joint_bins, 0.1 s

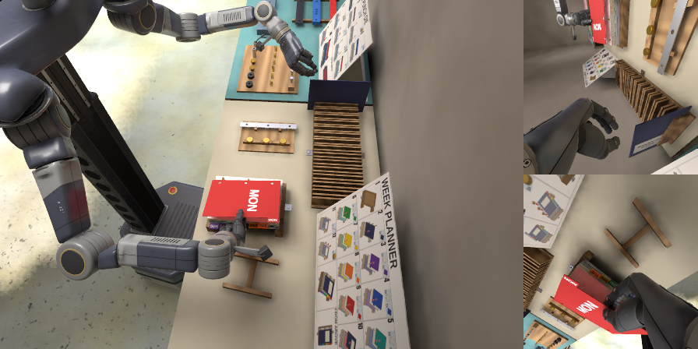R joints 50 51 -65 69 85 -95 90, 491 -167 137, -18 96 -23, 6 -22 -97, 0, tips 15 39 124, 22 50 125, 7 51 125, -10 43 56, -22 41 51. L joints 81 52 -70 84 95 -54 -121, 574 386 205, 83 15 -54, -17 99 1, 10, tips 15 -34 124, 24 -59 125, 6 -60 125, -10 -40 66, -22 -39 60. Torso joints 628. Base. Camera 694 -528 956, -19 52 -84, 96 28 -5

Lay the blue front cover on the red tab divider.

128 128 128 128 128 128 128 0 128 128 128 128 128 128 128 128 128 128 128 128 128 128 128 128 126 128 127 128 129 125 27 128 128 128 128 128 128 128 128 128 128 128 128 128 128 128 128 128 128 128
